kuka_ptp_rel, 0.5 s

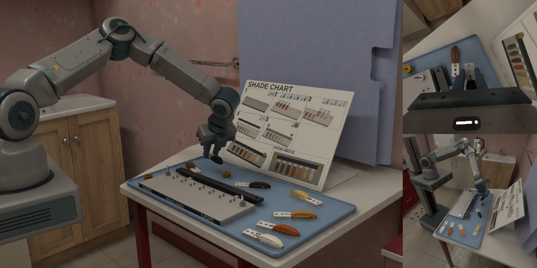R joints -28 66 -51 91 -92 -77 -137, 642 79 71, 8 54 -83, 99 -15 0, 23. Torso joints 541. Base. Camera -50 -1037 510, 49 83 -27, 85 -52 -5

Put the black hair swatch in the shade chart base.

PTP_REL {A1 -14.12, A2 -10.19, A3 -1.55, A4 33.43, A5 26.85, A6 18.74, A7 7.73}
GRIP(13.1)
